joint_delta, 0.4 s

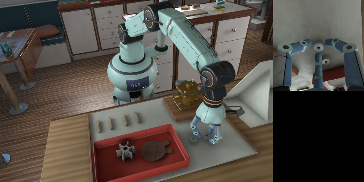R joints -11 51 54 -2 66 66, 632 121 30, 0 0 -100, 57 -82 0, 35, tips 0 -26 146, 22 13 147, -22 13 147. Torso joints 248. Base. Camera 1073 -208 593, -81 15 -56, 24 97 -8

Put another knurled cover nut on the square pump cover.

R500502502500495500494t500505500i495497500m505496500
